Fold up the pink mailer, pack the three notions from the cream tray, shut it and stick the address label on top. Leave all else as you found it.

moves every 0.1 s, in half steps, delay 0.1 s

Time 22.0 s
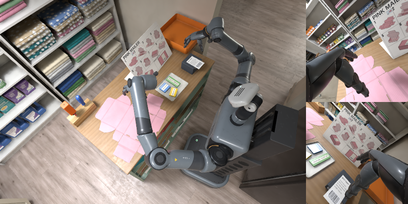C562 R558718475500600500410500544096t517487622i529606624m506607625r482607621e645732454 L464717387501600500590499456096t517513622i529394623m506393625r482393621e494693289

hold
R500496500 L500496500
R500488500e500488500 L500488500e500488500
R500476500e500476500 L500476500e500476500
R501466498e500466500 L501466498e500466500
R501458498e500460500 L501458498e500460500
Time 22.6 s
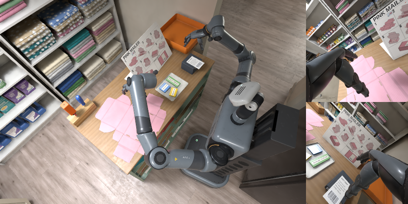C562 R558713475500600500410500544096t517487622i529606624m506607625r482607621e645727454 L464713387501600500590499456096t517513622i529394623m506393625r482393621e494688289

R500448500e497452501 L500448500e501454503
R500448500e497452501 L500450500e501454503
R500456500e500456500 L502456501e500458500
R500456500e500456500 L500456500e500456500
R500456500e500456500 L500456500e500456500
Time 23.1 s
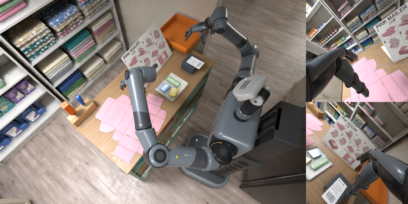C562 R558702475500600500410500544096t517487622i529606624m506607625r482607621e645717454 L464701387501600500590499456096t517513622i529394623m506393625r482393621e494678290

R501456498e500456500 L500454500e500456500
R501456498e500458500 L500456500e500456500
R500456500e500458500 L500456500e500456500
R500458500e500456500 L500458500e500456500
R500458500e503458499 L501458498e500458500
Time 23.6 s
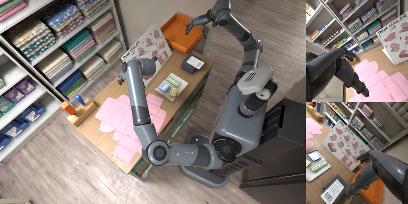C562 R558690475500600500410500544096t517487622i529606624m506607625r482607621e644705454 L464689387501600500590499456096t517513622i529394623m506393625r482393621e494666290

R500458500e500458500 L501458498e500458500
R500460500e500460500 L500460500e500460500
R500460500e500460500 L500460500e500460500
R500460500e500460500 L500460500e500460500
R500460500e500460500 L500460500e500460500
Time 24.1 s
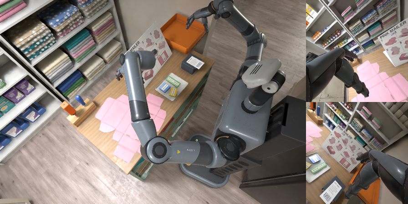C562 R558679475500600500410500544096t517487622i529606624m506607625r482607621e645694454 L464678387501600500590499456096t517513622i529394623m506393625r482393621e494655290

R501462498e500462500 L500462500e500460500
R501464498e501464498 L500464500e498462499
R500472500e503470497 L501472498e497464497
R500484500e503482497 L501486498e499478497
L500494500
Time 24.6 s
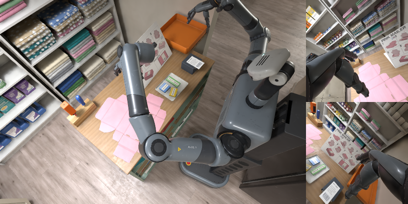C562 R558670475500600500410500544096t517487622i529606624m506607625r482607621e645684454 L464669387501600500590499456096t517513622i529394623m506393625r482393621e493645289

hold
hold
hold
hold
B500500501
B500500506
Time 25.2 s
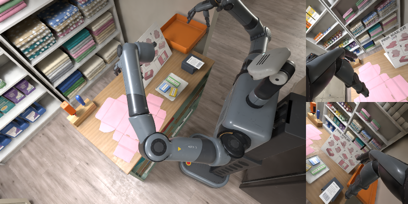C562 R558669475500600500410500544096t517487622i529606624m506607625r482607621e645683454 L464669387501600500590499456096t517513622i529394623m506393625r482393621e494644289

B499500515
B499500525
L498500495 B499500533
R497498497 B498500540
B498500548
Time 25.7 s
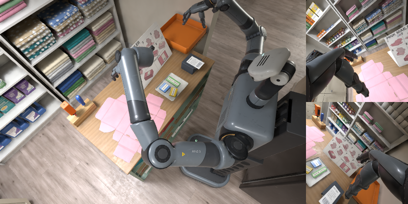C562 R549670472499600500407499538096t517487622i529606623m506607625r482607621e637683456 L461669378501600500592499462096t517513622i529394623m506393625r482393621e497644282

R499500497 B498500555
L501498498 B497500561
B497500566
B497500571
R499498497 B497500576
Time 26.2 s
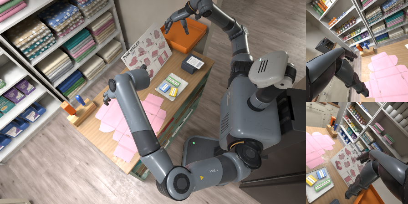C562 R522670456500600500402500518096t517487622i529606624m506607625r482607621e612683460 L456669346501600500598499481096t517513622i529394623m506393625r482393621e510644260

L499500497 B496500579
B496500582
B496500583
L503498499 B497500585
B497500584
